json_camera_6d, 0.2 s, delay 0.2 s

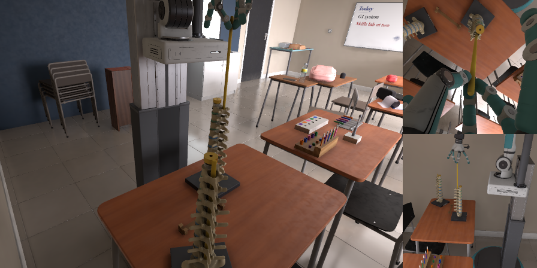R 85 -302 648, 2 93 37, 91 -17 38, 3, tips 0 -10 147, 96 -32 141, 6 9 146, -5 5 146, -96 -31 141. Base. Camera 574, 5 -90 -44
{"arm": {"position": [0.085, -0.302, 0.648], "rotation": [-0.414, -0.331, 0.848, 0.910, -0.175, 0.376], "gripper": 0.003, "thumb": [0.000, -0.010, 0.147], "index": [0.096, -0.032, 0.141], "middle": [0.006, 0.009, 0.146], "ring": [-0.005, 0.005, 0.146], "little": [-0.096, -0.031, 0.141]}, "base": [0.000, 0.000, 0.000]}

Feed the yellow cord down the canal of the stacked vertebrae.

{"arm": {"position": [0.083, -0.267, 0.667], "rotation": [-0.414, -0.336, 0.846, 0.910, -0.168, 0.379], "gripper": 0.000, "thumb": [0.001, -0.006, 0.145], "index": [0.096, -0.032, 0.141], "middle": [0.002, 0.004, 0.143], "ring": [-0.003, 0.004, 0.144], "little": [-0.096, -0.032, 0.141]}, "base": [0.000, 0.000, 0.000]}
